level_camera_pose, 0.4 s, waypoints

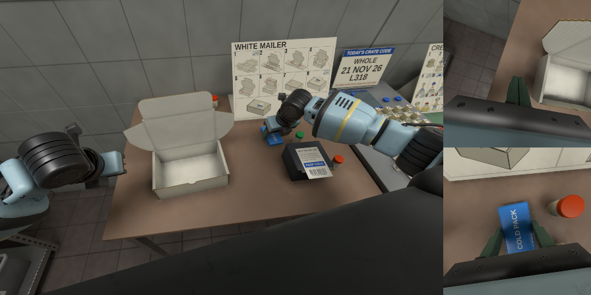R 203 549 498, -9 95 30, 96 0 28, 60. L -287 436 258, -9 90 43, 97 -2 24, 0. Base. Head -15 52. Camera 1368, 0 79 62, 100 0 0
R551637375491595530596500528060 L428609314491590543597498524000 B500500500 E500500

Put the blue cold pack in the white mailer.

R544625365492595530596500528050 L428609314491590543597498524005
